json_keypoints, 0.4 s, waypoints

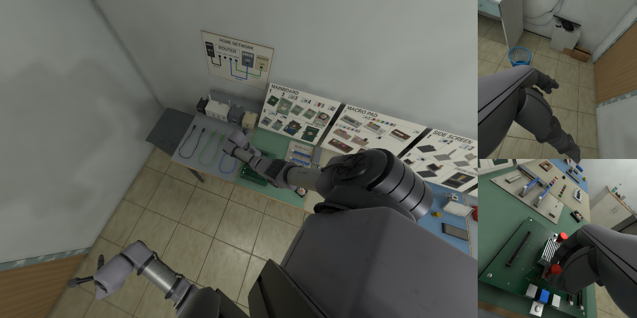R 334 -393 70, 0 0 -100, -99 -16 0, 16, tips 14 32 124, 22 62 125, 5 62 125, -12 43 55, -28 40 51. L 500 404 282, 75 17 -65, 52 -75 41, 96, tips 15 12 123, 26 -105 124, 5 -106 125, -16 -106 122, -40 -102 103. Base. Camera 193 -45 991, 21 -29 -93, -81 -59 0
{"right": {"points": [333.7, -393.2, 190.5, 351.7, -390.5, 70.5, 316.5, -396.0, 70.4], "thumb": [14.4, 31.7, 124.1], "index": [21.8, 62.5, 125.0], "middle": [5.0, 62.2, 125.2], "ring": [-11.8, 43.4, 55.2], "little": [-27.7, 40.0, 50.7]}, "left": {"points": [411.0, 384.0, 359.8, 530.7, 360.7, 306.0, 470.2, 447.7, 258.8], "thumb": [15.0, 12.0, 123.1], "index": [25.9, -105.4, 124.4], "middle": [5.0, -106.2, 125.3], "ring": [-16.1, -106.3, 121.7], "little": [-39.7, -102.0, 103.2]}, "base": [0.0, 0.0, 0.000]}

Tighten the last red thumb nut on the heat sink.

{"right": {"points": [334.1, -393.5, 191.3, 353.9, -385.5, 71.3, 315.2, -401.2, 71.2], "thumb": [14.5, 28.1, 123.7], "index": [21.9, 67.5, 125.2], "middle": [5.0, 67.4, 125.5], "ring": [-11.7, 43.4, 55.1], "little": [-27.5, 40.0, 50.7]}, "left": {"points": [411.2, 383.7, 359.5, 530.9, 360.3, 305.6, 470.4, 447.3, 258.4]}}
